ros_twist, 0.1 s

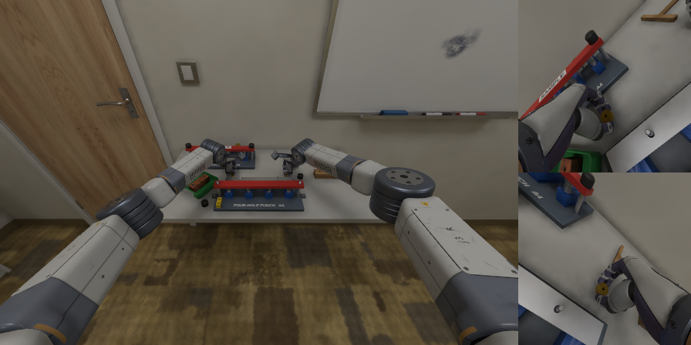R 788 -133 0, 0 0 -100, 99 11 0, 20, tips 15 29 124, 24 63 125, 6 65 125, -10 40 59, -21 40 53. L 789 136 0, 0 0 -100, -98 18 0, 20, tips 15 -29 124, 23 -64 125, 6 -64 125, -10 -40 59, -21 -40 53. Base. Head 0 38. Camera 136 0 528, 79 0 -62, 0 -100 0

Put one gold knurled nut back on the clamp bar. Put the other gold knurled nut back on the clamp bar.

right_twist: {linear: {x: 0.000, y: 0.000, z: 0.006}, angular: {x: 0.00, y: 0.00, z: 0.00}}
right_gripper: {position: 0.005}
right_thumb: {thumb_x: 0.000, thumb_y: 0.000, thumb_z: 0.000}
right_index: {index_x: 0.000, index_y: 0.000, index_z: 0.000}
right_middle: {middle_x: 0.000, middle_y: 0.000, middle_z: 0.000}
right_ring: {ring_x: 0.000, ring_y: 0.000, ring_z: 0.000}
right_little: {little_x: 0.000, little_y: 0.000, little_z: 0.000}
left_twist: {linear: {x: 0.000, y: 0.000, z: 0.004}, angular: {x: 0.00, y: 0.00, z: 0.00}}
left_gripper: {position: 0.005}
left_thumb: {thumb_x: 0.000, thumb_y: 0.000, thumb_z: 0.000}
left_index: {index_x: 0.000, index_y: 0.000, index_z: 0.000}
left_middle: {middle_x: 0.000, middle_y: 0.000, middle_z: 0.000}
left_ring: {ring_x: 0.001, ring_y: -0.008, ring_z: -0.012}
left_little: {little_x: 0.000, little_y: 0.000, little_z: 0.000}
cmd_vel: {linear: {x: 0.000, y: 0.000}, angular: {z: 0.00}}
head: {pan: 0.00, tilt: 0.00}
